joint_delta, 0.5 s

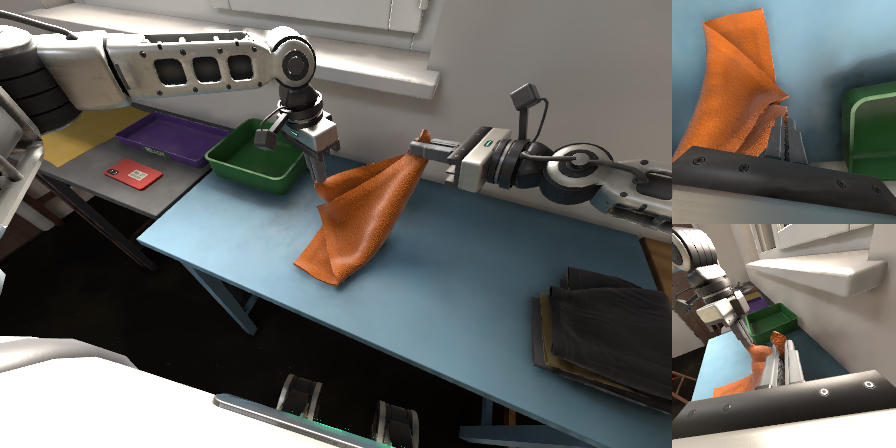R joints 81 49 -97 106 -46 5 -55, 518 -28 969, 45 85 -25, 88 -47 1, 5. L joints 91 40 -95 93 93 -78 18, 486 148 894, 4 -13 -99, 58 81 -9, 2. Torso joints 366. Base. Head 14 52. Camera 113 19 1233, 60 15 -78, 25 -97 0

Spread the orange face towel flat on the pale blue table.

R495560565513523611483495 L539501529519526478397501 T499 B500500500
